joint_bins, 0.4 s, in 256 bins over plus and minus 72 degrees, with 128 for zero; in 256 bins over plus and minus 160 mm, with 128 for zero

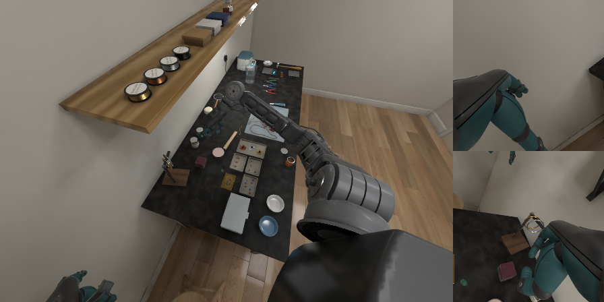R joints 2 54 17 100 89 -86 -53, 465 -449 233, 5 5 -100, 56 83 7, 10, tips 18 29 107, 18 65 108, 7 43 74, -10 40 66. L joints 36 44 -46 128 25 -94 60, 480 163 219, 1 1 -100, -100 -7 -1, 96, tips 15 12 123, 21 -106 124, 4 -106 125, -13 -107 122. Torso joints 459. Base. Head -63 55. Camera 193 -64 773, 26 -51 -82, -89 -46 0

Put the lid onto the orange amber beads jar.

128 128 128 128 128 128 128 27 128 128 128 128 128 128 128 128 128 128 128 128 128 128 128 128 128 128 128 255 128 128 128 128 128 128 128 128 128 128 128 128 128 125 127 107 128 128
